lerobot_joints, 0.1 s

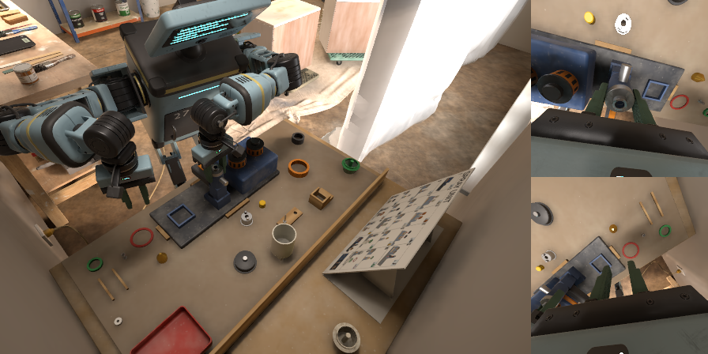R joints 146 57 -98 98 -73 104 -126, 490 -343 233, 0 -1 -100, -22 -98 1, 30. L joints 138 -6 -95 75 110 -89 93, 456 -112 167, 1 0 -100, 21 -98 0, 42. Torso joints 393. Base. Camera 1027 -373 835, -53 42 -74, 57 82 5
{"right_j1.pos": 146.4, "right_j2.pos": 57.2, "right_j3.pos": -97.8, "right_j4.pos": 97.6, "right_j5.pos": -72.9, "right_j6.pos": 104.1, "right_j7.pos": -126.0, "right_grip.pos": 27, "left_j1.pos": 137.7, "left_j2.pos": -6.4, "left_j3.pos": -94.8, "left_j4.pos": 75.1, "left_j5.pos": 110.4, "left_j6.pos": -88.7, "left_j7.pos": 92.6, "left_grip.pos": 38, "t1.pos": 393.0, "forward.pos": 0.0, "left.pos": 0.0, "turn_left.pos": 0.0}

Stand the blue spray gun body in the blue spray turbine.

{"right_j1.pos": 146.4, "right_j2.pos": 57.2, "right_j3.pos": -97.9, "right_j4.pos": 97.6, "right_j5.pos": -72.9, "right_j6.pos": 104.1, "right_j7.pos": -125.9, "right_grip.pos": 27, "left_j1.pos": 137.6, "left_j2.pos": -6.2, "left_j3.pos": -95.3, "left_j4.pos": 75.4, "left_j5.pos": 110.5, "left_j6.pos": -88.2, "left_j7.pos": 92.6, "left_grip.pos": 27, "t1.pos": 393.5, "forward.pos": 0.0, "left.pos": 0.0, "turn_left.pos": 0.0}
